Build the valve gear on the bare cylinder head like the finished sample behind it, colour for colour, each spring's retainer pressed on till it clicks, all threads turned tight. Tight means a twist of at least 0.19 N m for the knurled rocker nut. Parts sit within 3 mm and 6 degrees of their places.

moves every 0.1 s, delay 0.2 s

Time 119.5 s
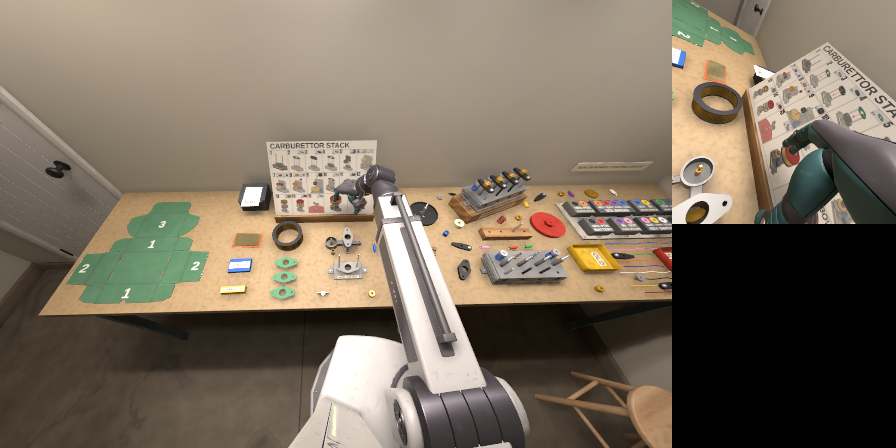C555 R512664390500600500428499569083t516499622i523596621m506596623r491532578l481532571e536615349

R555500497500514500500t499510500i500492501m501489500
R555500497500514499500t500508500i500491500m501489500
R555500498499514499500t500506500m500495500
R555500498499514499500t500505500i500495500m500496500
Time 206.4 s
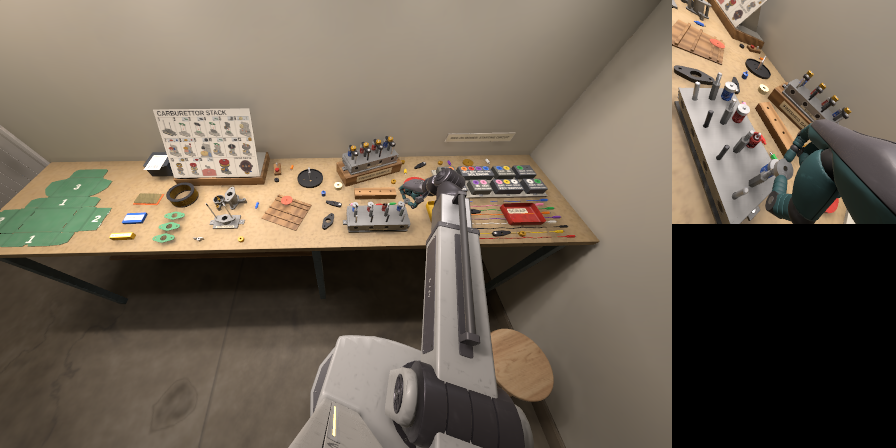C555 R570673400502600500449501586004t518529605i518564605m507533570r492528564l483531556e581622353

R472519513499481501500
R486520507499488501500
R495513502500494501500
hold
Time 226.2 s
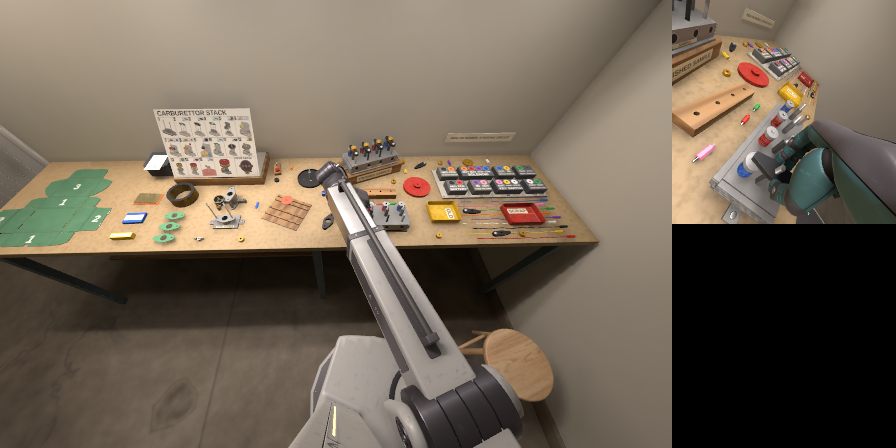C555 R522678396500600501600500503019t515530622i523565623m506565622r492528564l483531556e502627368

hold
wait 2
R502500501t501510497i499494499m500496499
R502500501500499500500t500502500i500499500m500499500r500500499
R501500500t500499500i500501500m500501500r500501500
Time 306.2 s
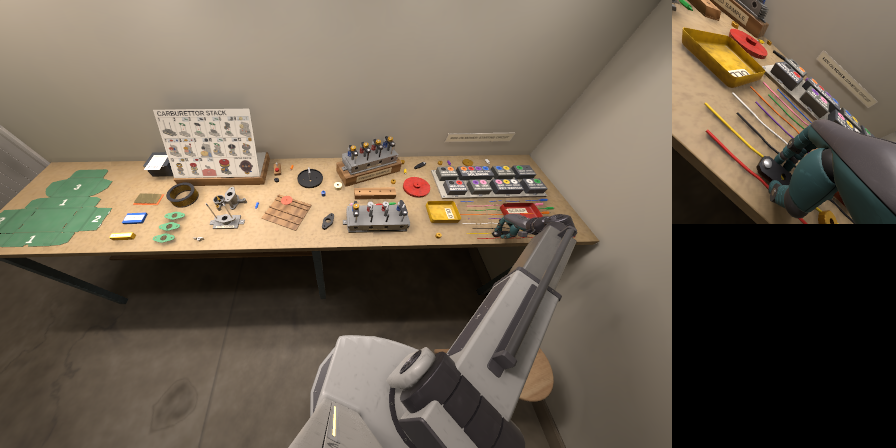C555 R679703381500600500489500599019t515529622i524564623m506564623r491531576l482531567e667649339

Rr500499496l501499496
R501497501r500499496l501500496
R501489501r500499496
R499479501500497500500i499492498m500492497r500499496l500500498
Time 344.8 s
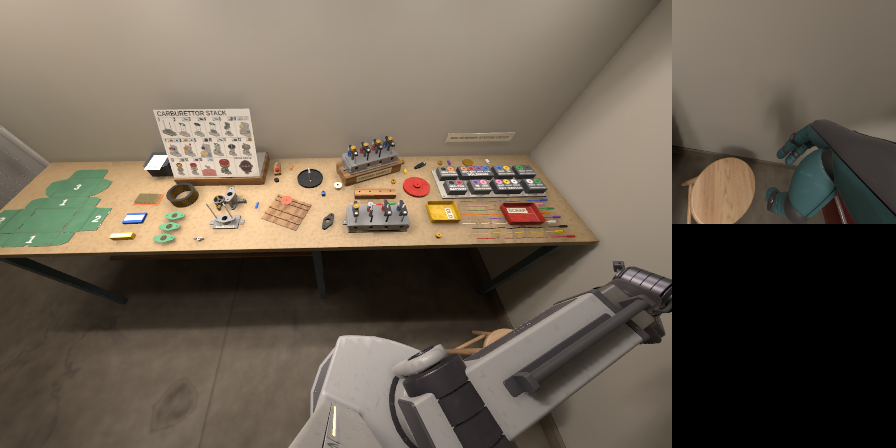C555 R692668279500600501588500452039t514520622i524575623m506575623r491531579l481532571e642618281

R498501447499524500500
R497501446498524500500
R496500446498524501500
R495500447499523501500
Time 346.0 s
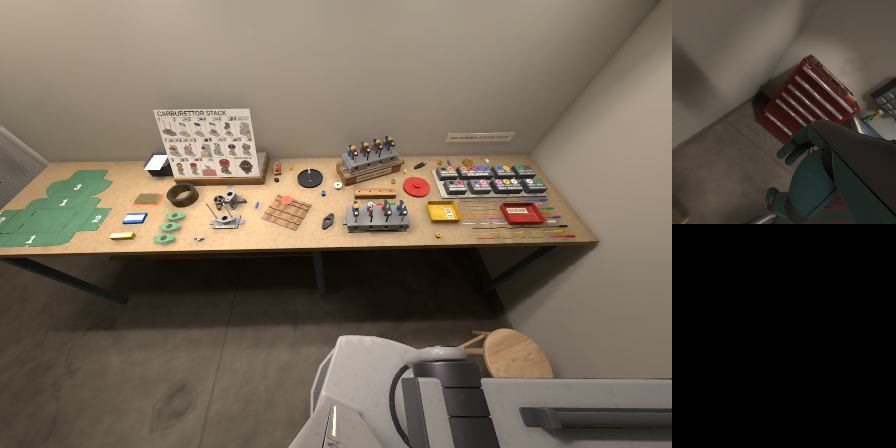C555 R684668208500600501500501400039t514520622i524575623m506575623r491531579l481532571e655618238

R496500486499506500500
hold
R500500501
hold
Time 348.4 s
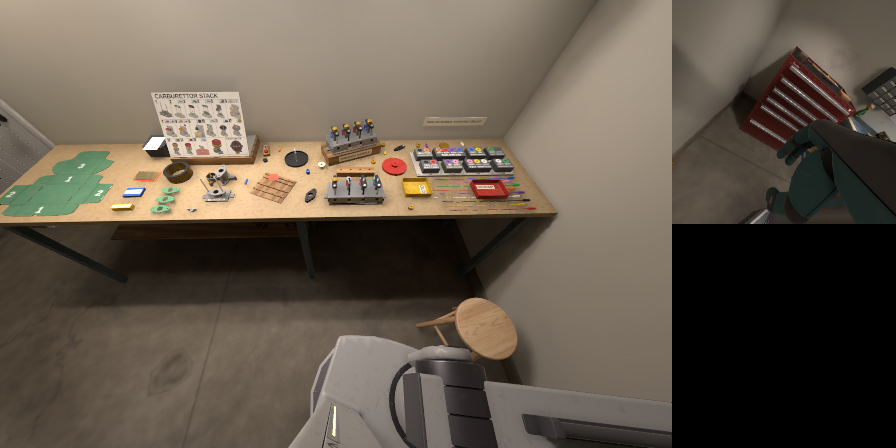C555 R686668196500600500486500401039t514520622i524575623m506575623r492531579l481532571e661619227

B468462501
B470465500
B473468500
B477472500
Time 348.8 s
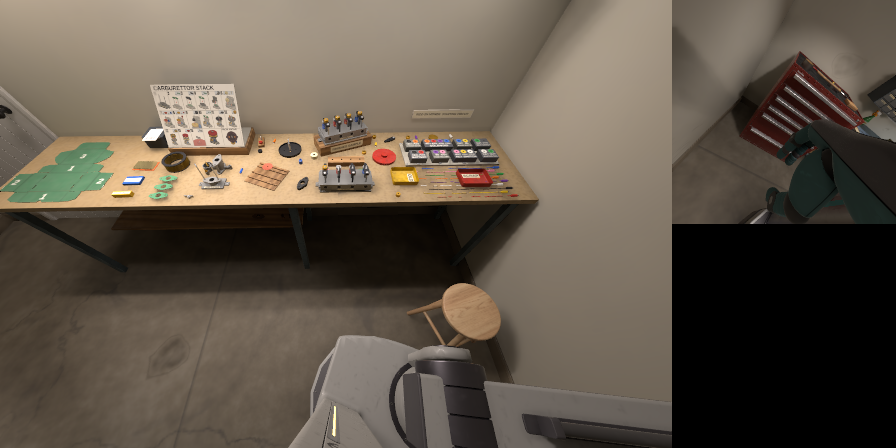C554 R682666197500600500485500401039t514520622i524575623m506575623r491531579l481532571e658616229

B480476500
B484482501
B488486501
B493491500
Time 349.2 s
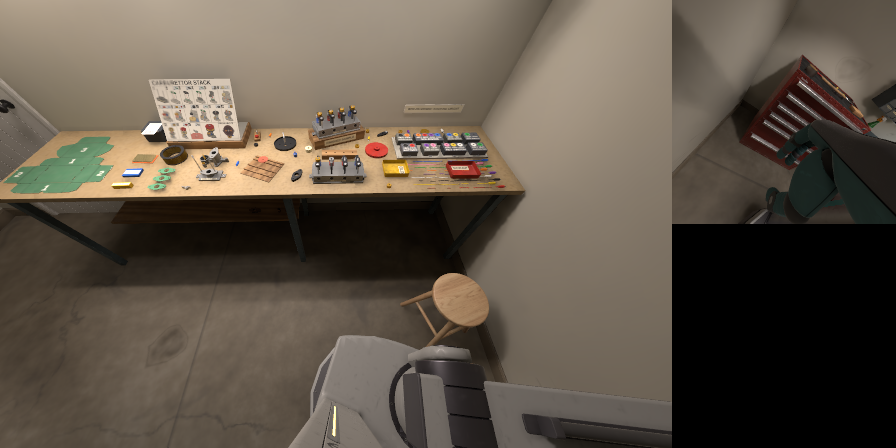C555 R681669199500600500486500401039t514520622i524575623m506575623r491531579l481532571e657619229

hold
hold
hold
hold
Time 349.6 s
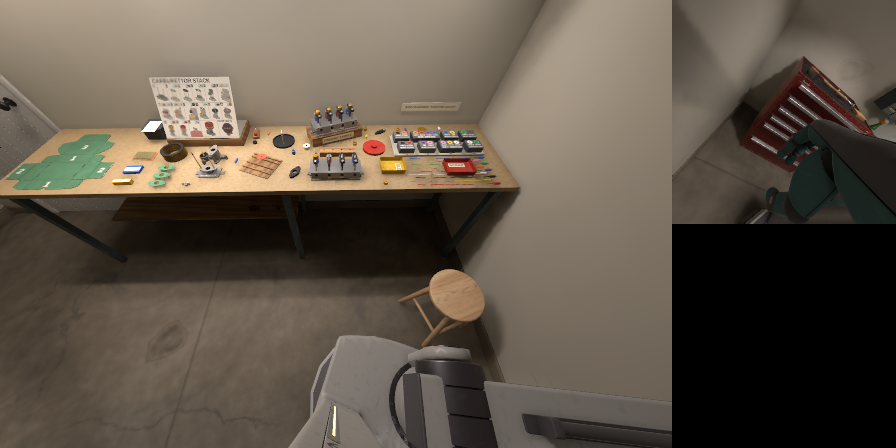C554 R682667199500600500486500401039t514520622i524575623m506575623r491531579l481532571e658617231

hold
hold
hold
R500500501
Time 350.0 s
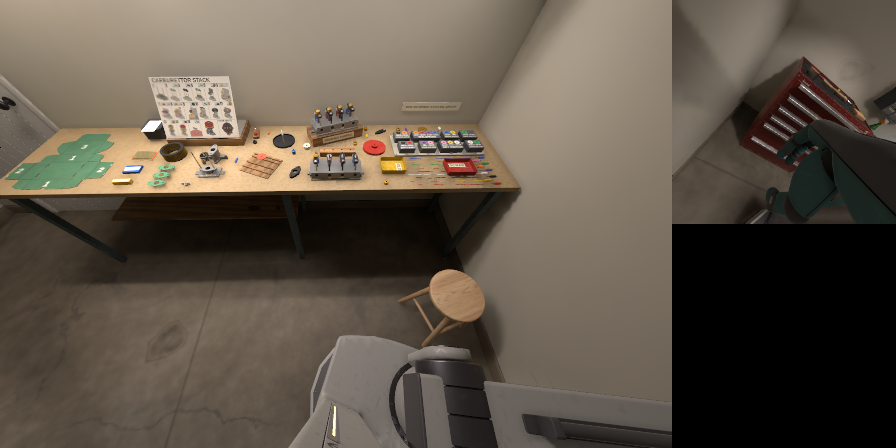C554 R683666199500600500486500401039t514520622i524575623m506575623r491531579l481532571e658617230

R500503501e500503499
R500507501e500507499
R500510501e500511500
R500513501e499514500
R500516501e499517500
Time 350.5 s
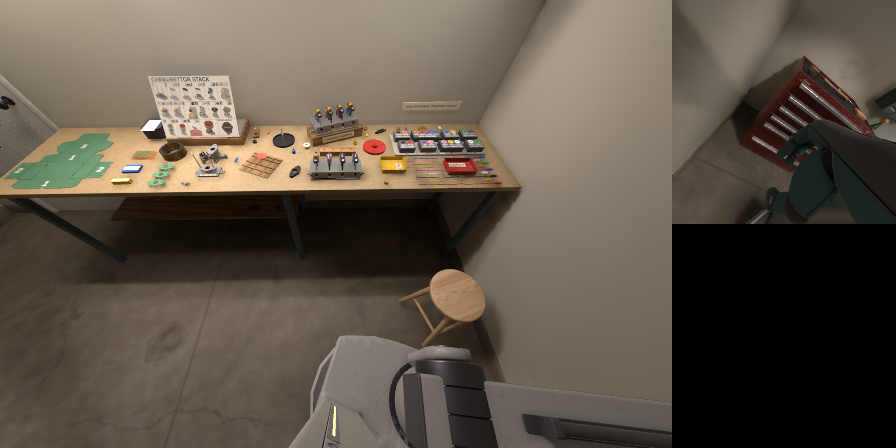C555 R681668197500600500485500401039t514520622i524575623m506575623r492531579l481532571e657618228

R500520501e499520500
R499524501e499523500
R499521501e499521499
R500520501e500520500
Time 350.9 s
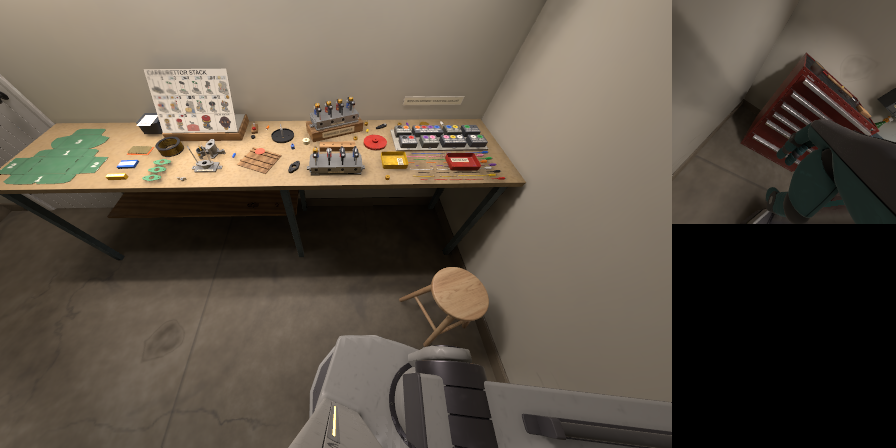C555 R680668197500600500485500401039t514520622i524575623m506575623r491531579l481532571e656617228

R500517502e500518500
R500519502e500520500
R500520501e499521499
R500521501e500522499
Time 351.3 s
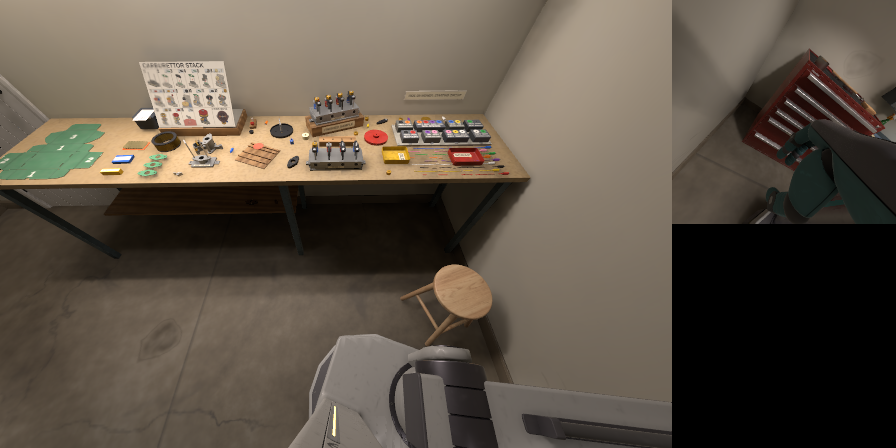C554 R684667203500600500487500401039t514520622i524575623m506575623r491531579l481532571e659616234

R500521501e500521499
R500520501e500520499
R500518501e500519499
R500520501e500520499
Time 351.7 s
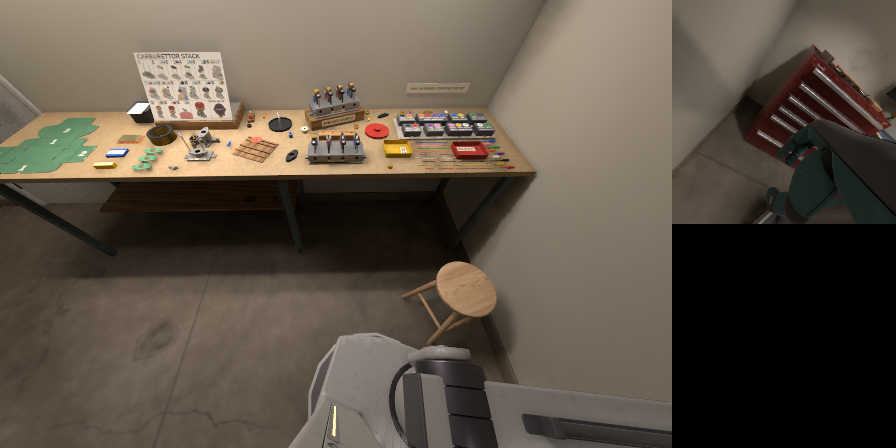C555 R683674197500600500485500401039t514520622i524575623m506575623r492531579l481532571e659623228

R500516501e500517499
R500517501e500518499
R500520501e500521499
R500522501e500522499
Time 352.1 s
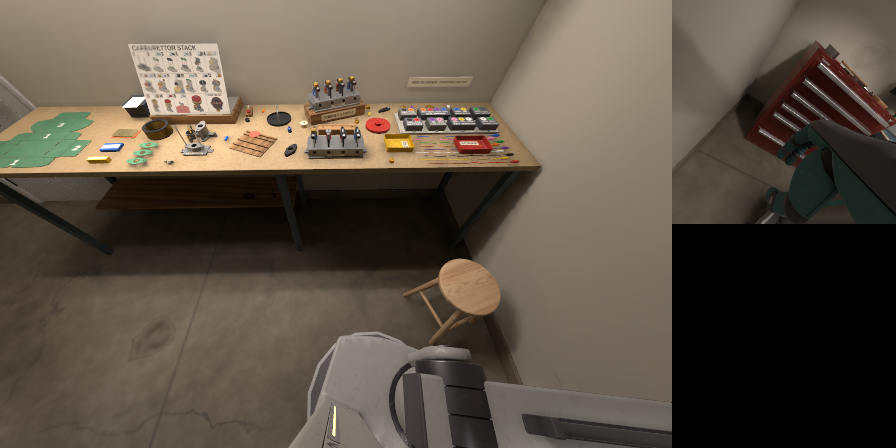C555 R683669199500600500485500401039t514520622i524575623m506575623r491531579l481532571e658619230

R500521501e499521499
R500519501e499519499
R499517501e499517499
R499515501e499516499
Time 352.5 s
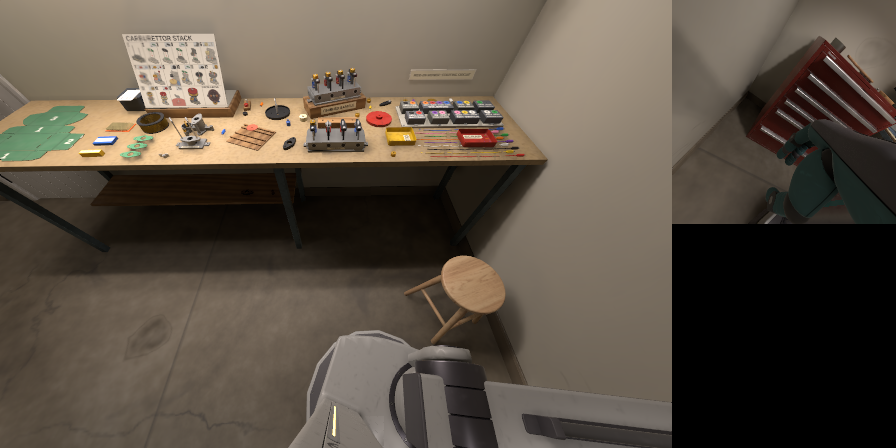C555 R682672202500600500486500401039t514520622i524575623m506575623r491531579l481532571e658621233

R500517501e500518499
R500518501e500519499
R500519501e500520499
R500522501e500522499
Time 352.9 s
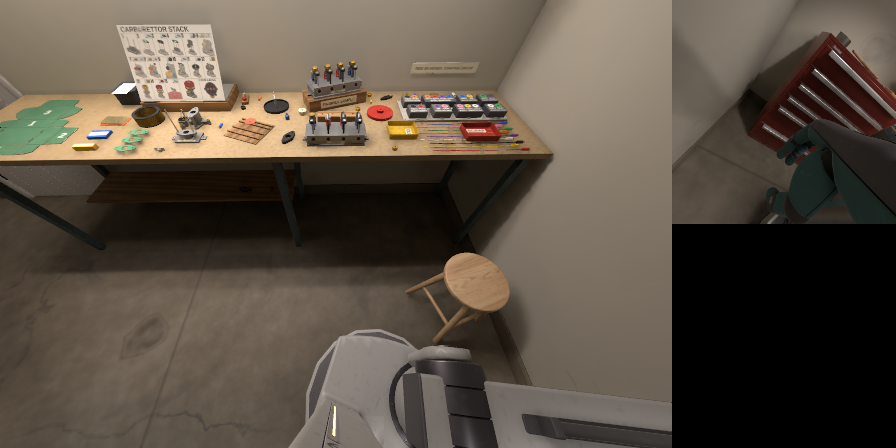C554 R681670198500600500484500401039t514520622i524575623m506575623r491531579l481532571e656619230

R500521501e500521499
R500518501e500519499
R500519501e500520499
R500522501e500522499
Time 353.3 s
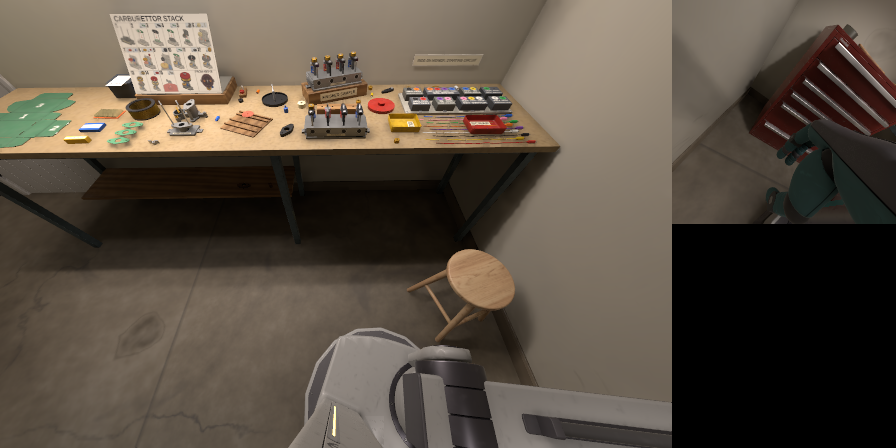C555 R678671202500600500485500401039t514520622i524575623m506575623r491531579l481532571e654620234

R500521501e500521499
R500518501e500518499
R500516500e499517499
R500518500e499519500
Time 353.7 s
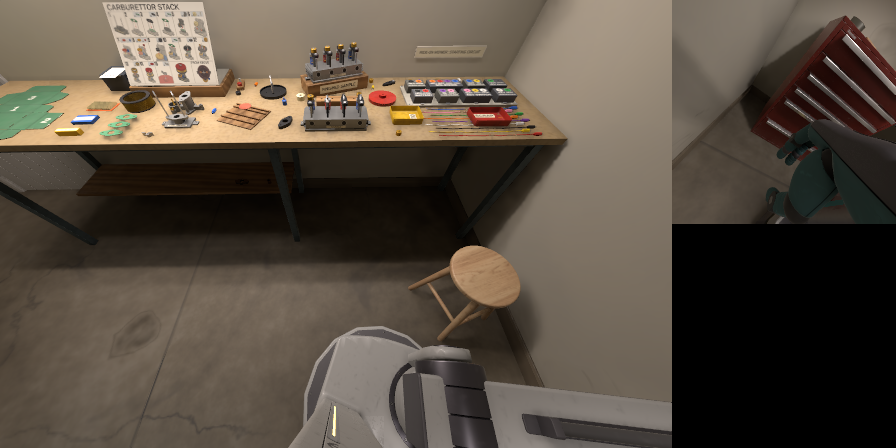C555 R681672198500600500485500401039t514520622i524575623m506575623r491531579l481532571e656621230

R500519501e500520500
R500517501e500518500
R500513501e499514500
R499510501e499511500
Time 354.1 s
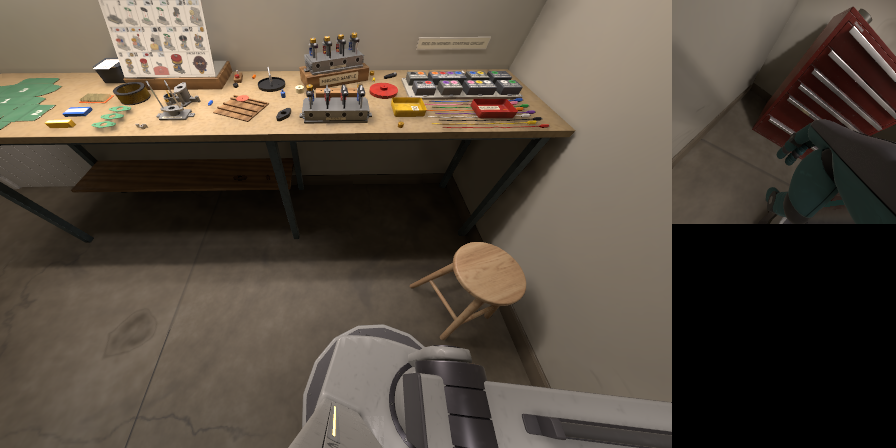C555 R682669197500600500485500401039t514520622i524575623m506575623r491531579l481532571e658618228

R499507501
hold
hold
hold
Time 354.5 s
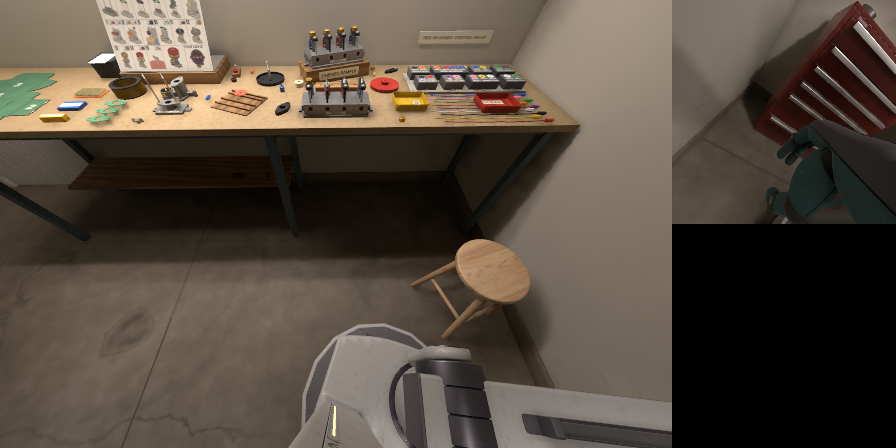C554 R683666197500600500485500401039t514520622i524575623m506575623r491531579l481532571e659616228

hold
Re500501499
R500503501
R500506501e500507499
R500510501
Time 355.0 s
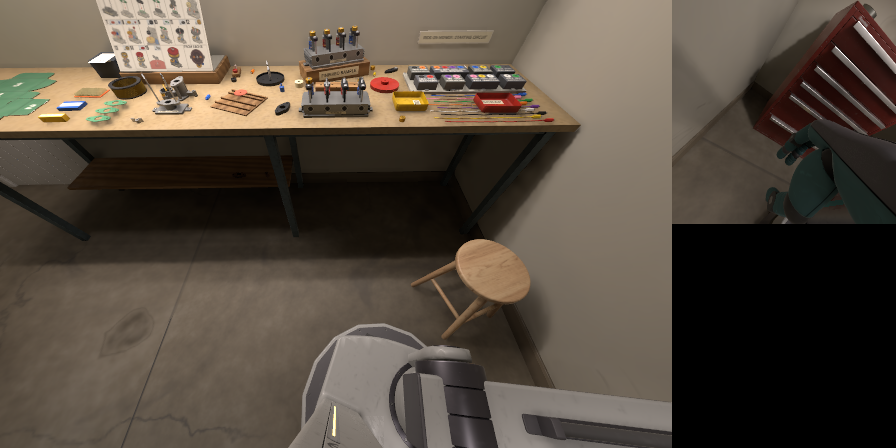C554 R683666197500600500485500401039t514520622i524575623m506575623r492531579l481532571e659616228

R500513500e500514499
R500516500e500517499
R500520501e500521500
R500523501e500523500
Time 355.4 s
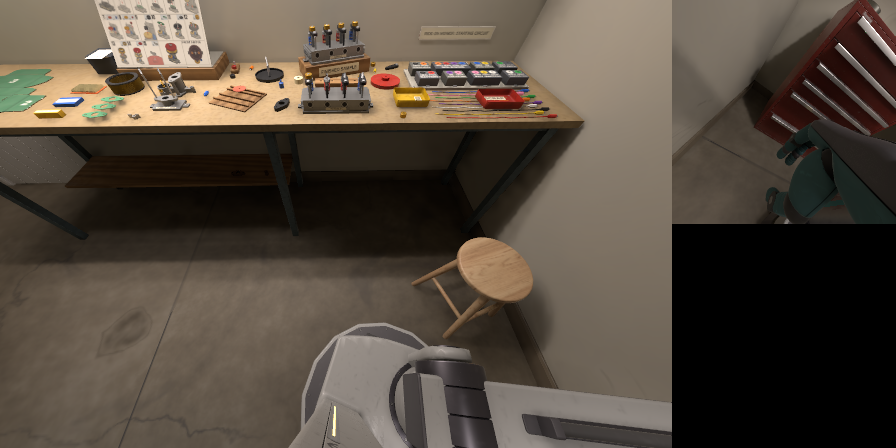C555 R682669196500600500485500401039t514520622i524575623m506575623r492531579l481532571e658618228

R500526501e500525500
R500524501e500523500
R500519501e500519500
R500517500e500518499
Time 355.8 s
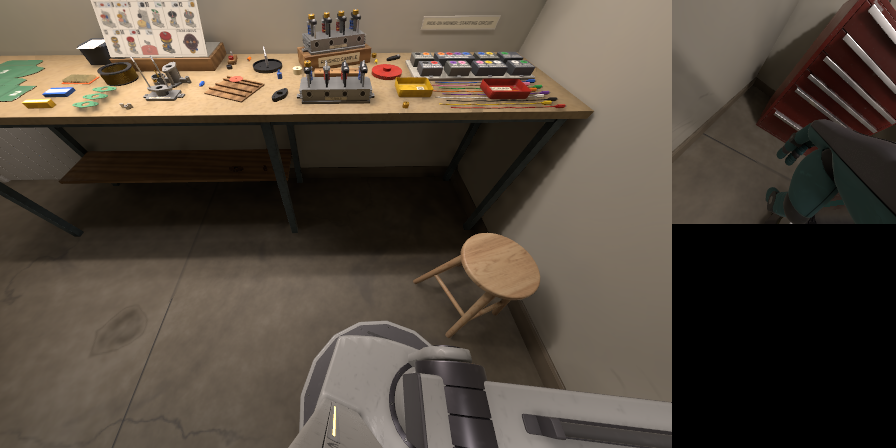C554 R682670199500600500486500401039t514520622i524575623m506575623r492531579l481532571e657619230

R500520500e500520499
R500518501e500518500
R500516501e500517500
R500518501e500519500
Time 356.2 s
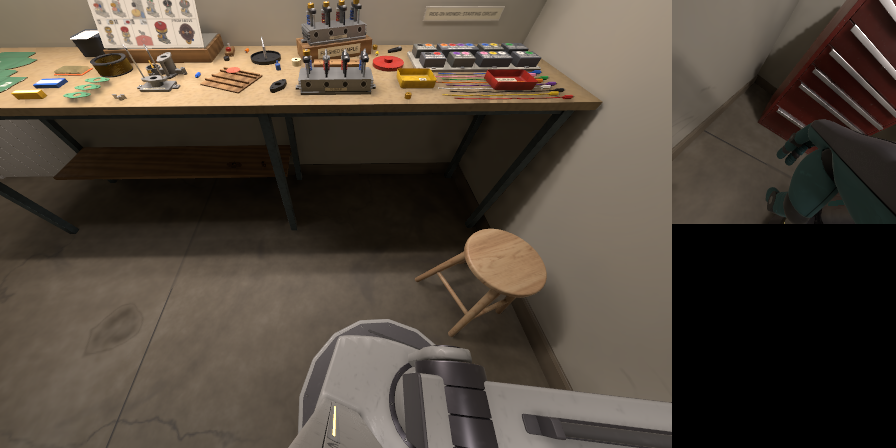C555 R684671203500600500487500401039t514520622i524575623m506575623r492531579l481532571e659619233

R500520500e500521499
R500521500e500522499
R500522501e500522500
R500519501e500519500
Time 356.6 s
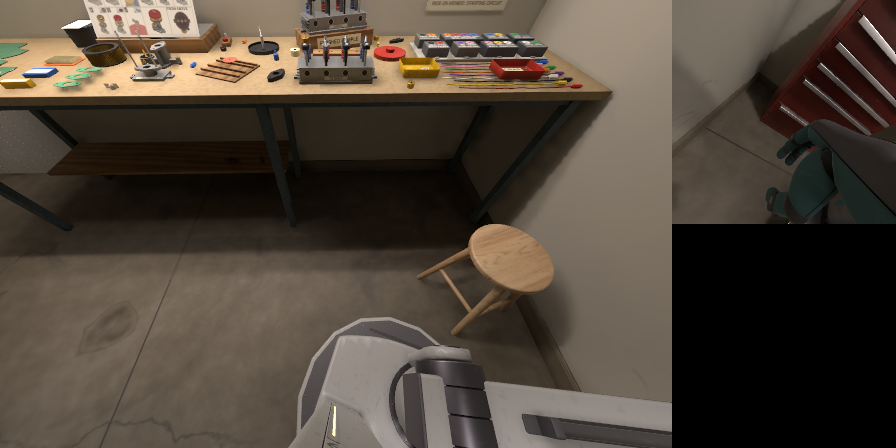C554 R683670198500600500485500401039t514520622i524575623m506575623r492531579l481532571e659618229

R500516501e499517499
R500518500e500519500
R500521500e500521500
R500519501e500519500
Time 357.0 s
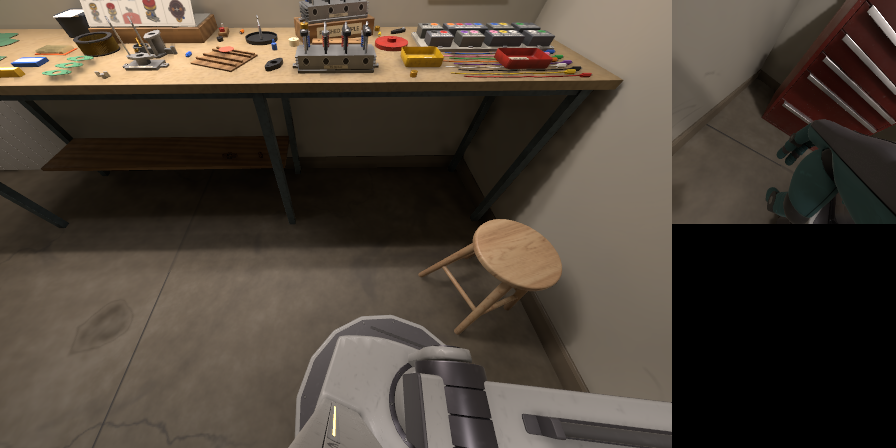C555 R684669198500600500485500401039t514520622i524575623m506575623r491531579l481532571e660618229

R500517501e500518500
R500519501e500520500
R500522500e500522499
R500519500e500519499
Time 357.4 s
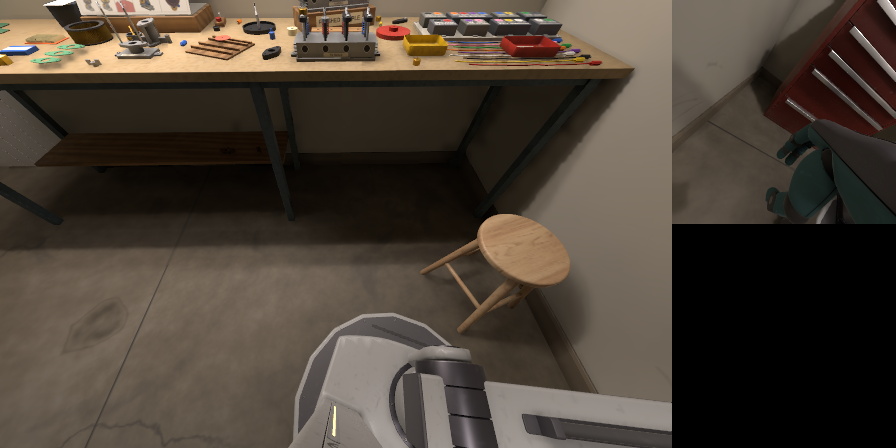C554 R683669198500600500485500401039t514520622i524575623m506575623r491531579l481532571e658619229

R500516501e499517500
R499518501e499519500
R499522500e499522500
R500520500e500520499
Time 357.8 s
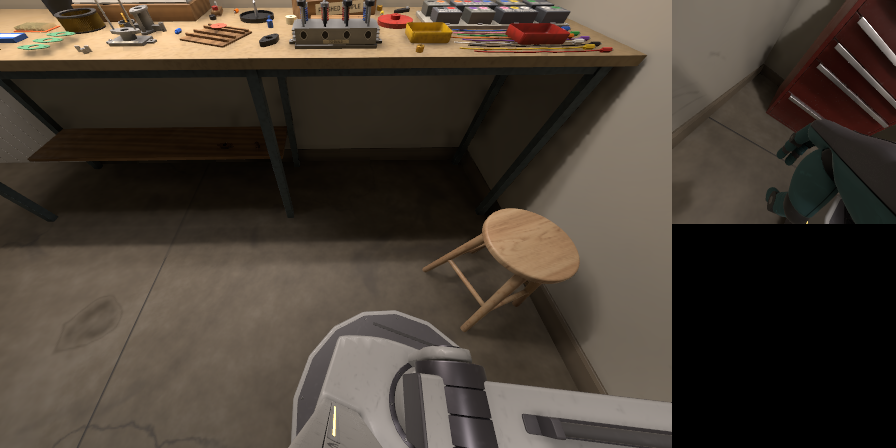C555 R681673197500600500485500401039t514520622i524575623m506575623r491531579l481532571e656622228

R501518501e500518500
R500515501e500516499
R500517500e500518500
R500519500e500520500
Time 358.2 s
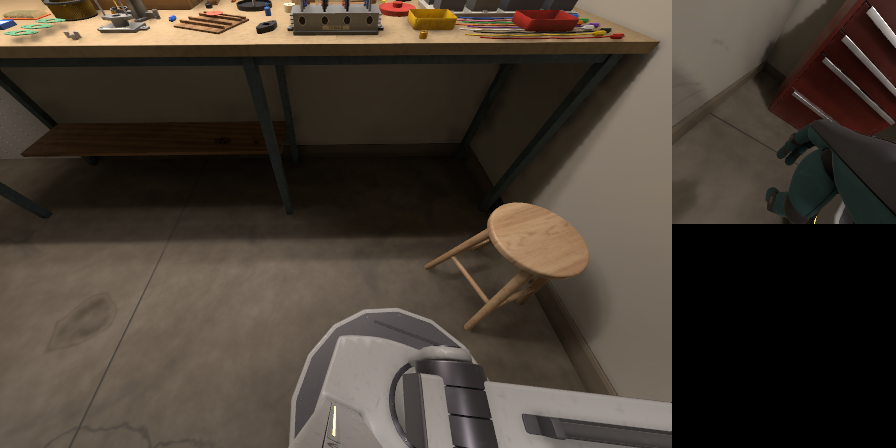C554 R682670199500600500485500401039t514520622i524575623m506575623r492531579l481532571e658619230

R500521501e500521500
R500519501e500519500
R500518500e500518500
R500516500e499517499
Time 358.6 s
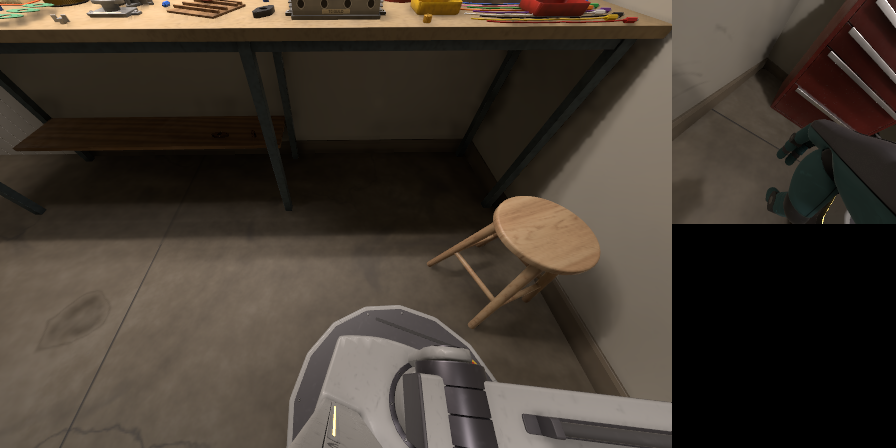C555 R686671202500600500486500401039t514520622i524575623m506575623r492531579l481532571e661620233

R500514500e500515500
R500512501e500513500
R500509501e500510500
R500506500e500507500
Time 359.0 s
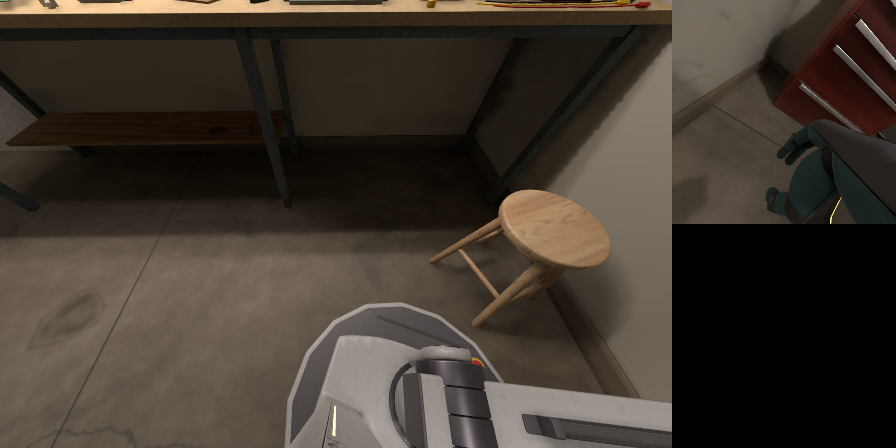C555 R683671200500600500487500401039t514520622i524575623m506575623r492531579l481532571e658621231

hold
hold
hold
hold
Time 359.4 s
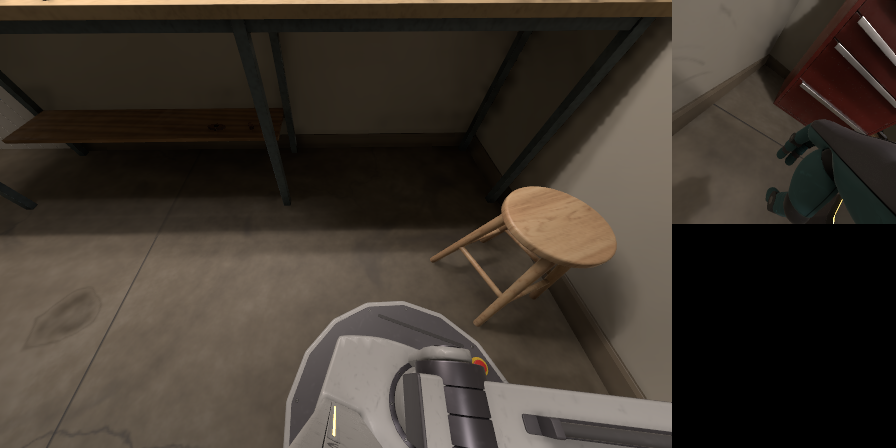C554 R680666199500600500485500401039t514520622i524575623m506575623r491531579l481532571e655616230

hold
Rt500498501i499502500m500499500
Rt500492502i498510500m499489496
Rt500481502i495520498m499475485
Rt501475500i495524496m499469474
Rt501478499i494518496m500476474
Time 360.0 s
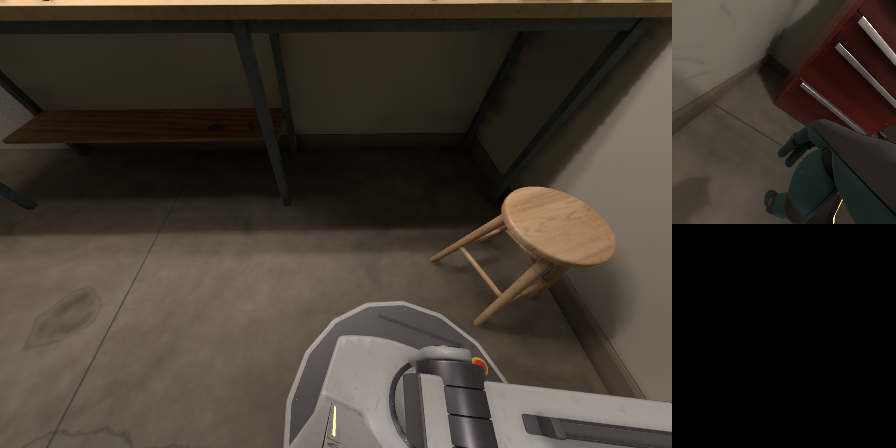C554 R680666199500600500485500401044t514515623i522581623m506568621r492531579l481532571e655616230

Ri498510497
Rt500495499i498503499m501494492
Rm501497493
hold
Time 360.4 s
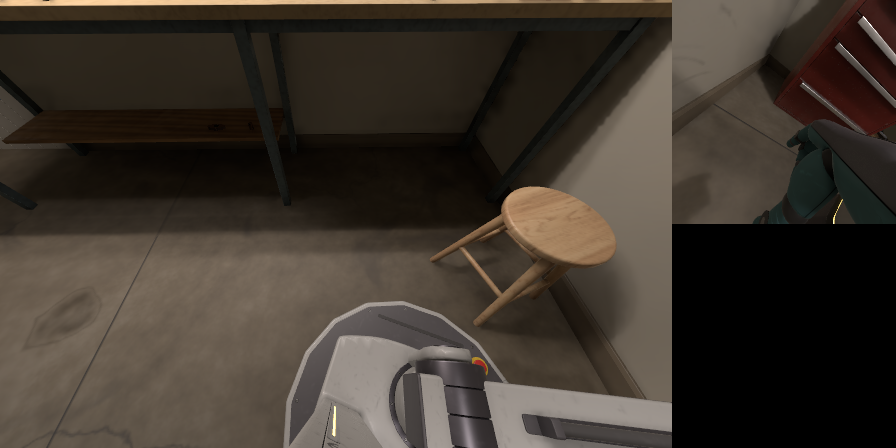C554 R680666199500600500485500401065t515491623i517603619m505539593r491531579l481532571e655616230

R501508499500497500500t500504500i499497501
R503522496500494500500t500507500i499494502
R506535493500490500500t500510500i499491503
R509545491500487500500t500510500i500490503
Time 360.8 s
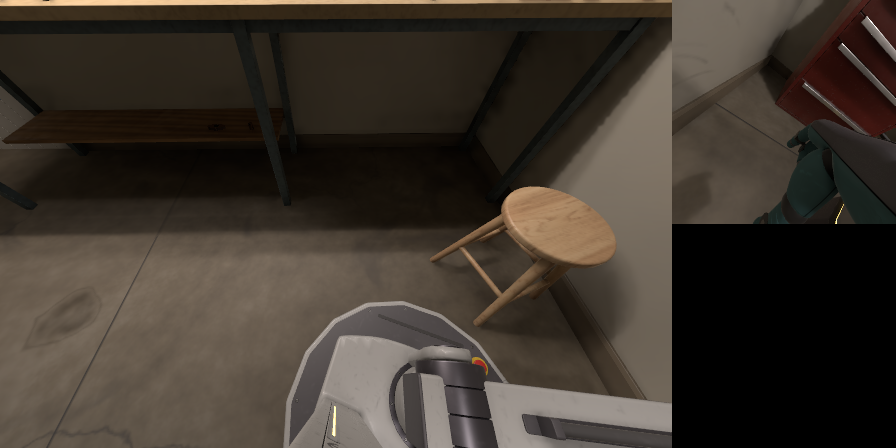C554 R680668198500600500487500401063t515491622i516603619m506537587r491531579l481532571e655618229

R509551490500485499500t500510500i500490502
R509552490500484499500t500511500i500490502
R509552490500484499500t500509500i500489501
R509552489500485499500t500507500i500489501
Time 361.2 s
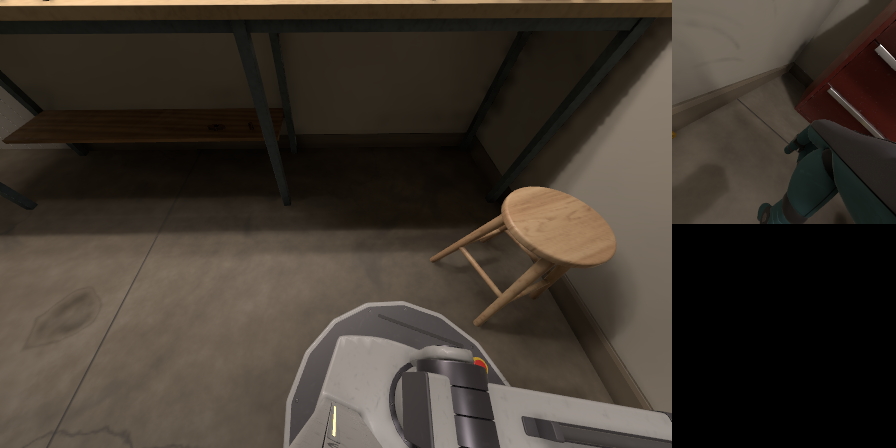C554 R684690194500600500509500400043t515505622i515589622m506537587r492531579l481532571e654633226

R509551490500485499500t500506500i500494500
R509551490500485499500t500505500i500497500
R508544491500487499500t500505500i500501500
R506533493500490500500t500500499
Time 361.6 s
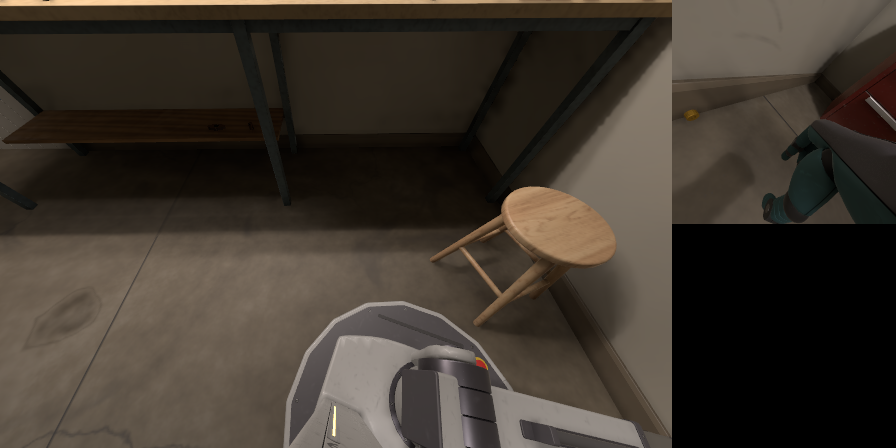C554 R687710190500600500529500404029t515513622i515578623m506537587r492531579l481532571e653652220

R503520496499494500500t500501500i499500500
R501508499t500501500i500501500
R500500500500499499500t500502500
R500499500t500503500
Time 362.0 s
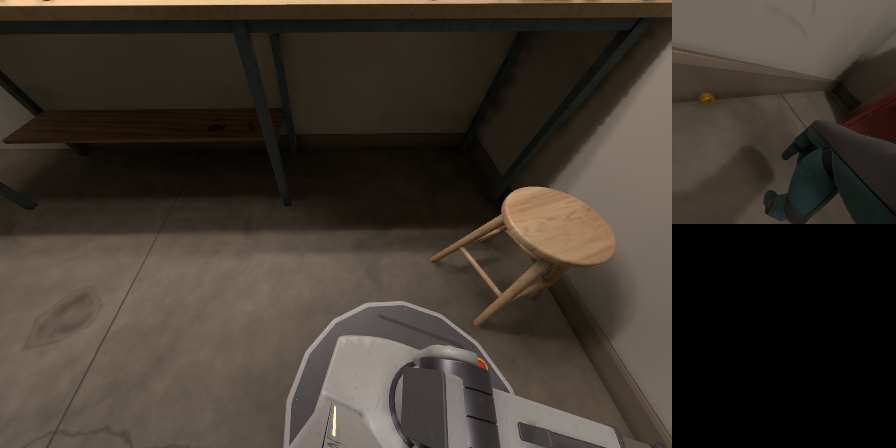C554 R690726187500600500544500410026t515517622i515579623m506537587r492531579l481532571e653665216

hold
hold
Rt500506499i500498500m500499499r500500499l501500500
Rt502524493i502478498m500498496r500499496l501500497
Rt500499500i500502500m500499500r500500499l501500500
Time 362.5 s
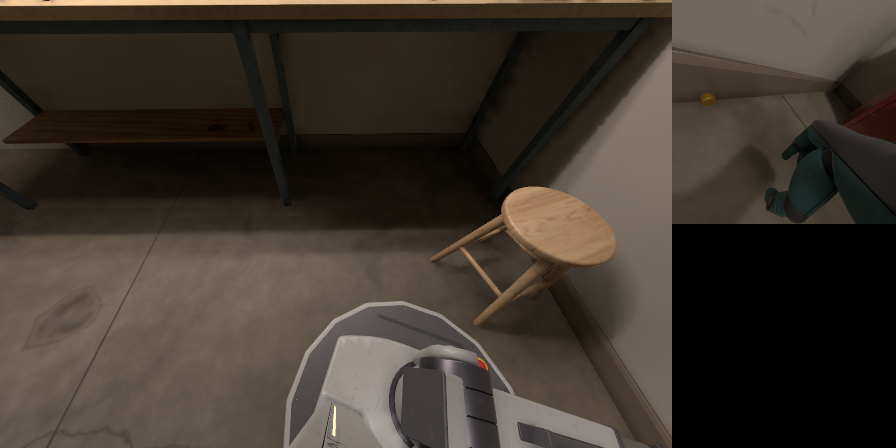C554 R690726187501600500544500410023t515520622i515579623m506537587r492531579l482532571e652666216

Ri499505499m500501501l500500501
Rt499489503i499505500m500501502
hold
Rt500498500i500499500
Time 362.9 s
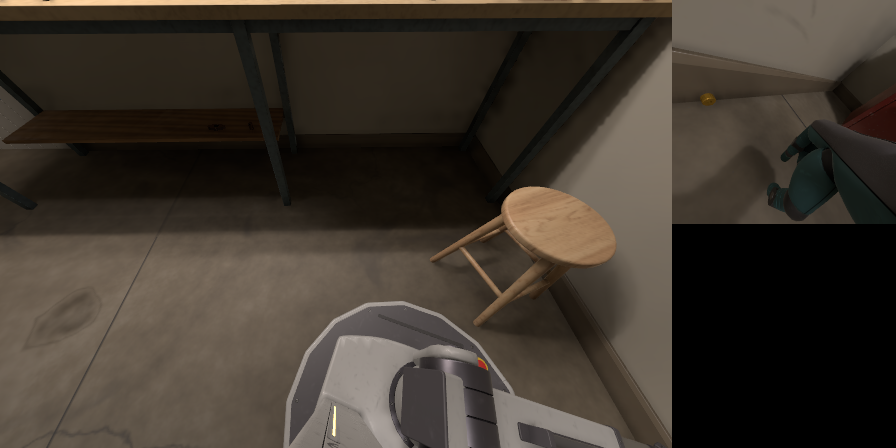C554 R690726187501600500544500410018t515523622i515577623m506536586r492531578l482532570e652666216

R500499500
hold
R500499499
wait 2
R506500501502503497500
